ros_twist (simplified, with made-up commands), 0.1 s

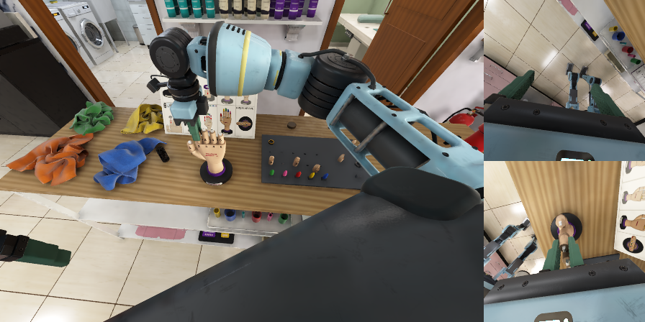R 565 -59 993, 0 0 -100, 88 -47 0, 16. L 327 263 1032, 0 0 -100, 0 -100 0, 110. Base. Head -24 51. Camera 179 -31 1313, 57 -26 -78, -41 -91 0

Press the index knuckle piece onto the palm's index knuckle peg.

right_twist: {linear: {x: 0.000, y: 0.000, z: 0.030}, angular: {x: 0.00, y: 0.00, z: 0.00}}
right_gripper: {position: 0.000}
left_twist: {linear: {x: 0.000, y: 0.000, z: 0.000}, angular: {x: 0.00, y: 0.00, z: 0.00}}
left_gripper: {position: 0.110}
cmd_vel: {linear: {x: 0.000, y: 0.000}, angular: {z: 0.00}}
head: {pan: 0.00, tilt: 0.00}
